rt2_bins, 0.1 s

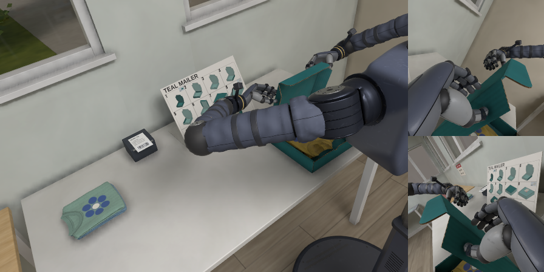R 524 -158 257, -64 69 -35, 67 72 19, 34, tips 15 22 125, 21 72 125, 4 71 125, -12 72 121, -27 74 110. L 490 91 257, -43 -83 -35, -84 51 -19, 34, tips 15 -22 124, 21 -71 125, 4 -71 125, -12 -72 122, -27 -74 109. Base. Camera -322 664 902, 74 -24 -63, -41 -90 -14

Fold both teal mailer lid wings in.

0 127 128 128 129 126 126 166 128 128 128 128 128 128 128 128 128 128 128 128 128 128 128 126 127 128 128 128 130 164 128 128 128 128 128 128 128 128 128 128 128 128 128 128 128 128 128 128
